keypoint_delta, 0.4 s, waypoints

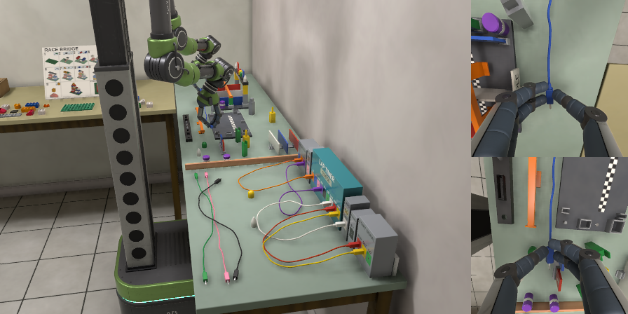R -115 640 1626, 6 100 8, 94 -8 33, 2, tips 0 -10 145, 12 7 146, -12 12 148. L -195 638 2130, 2 100 0, -99 2 -12, 6, tips 0 12 145, 12 -11 146, -12 -10 146. Base. Camera 1508, -1 44 90, 100 2 0

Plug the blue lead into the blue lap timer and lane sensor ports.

R508428447546487556533478557t500512495i500492497m500488495 L517420465526500524514497517t500490496i500508497m500509496 B500500500
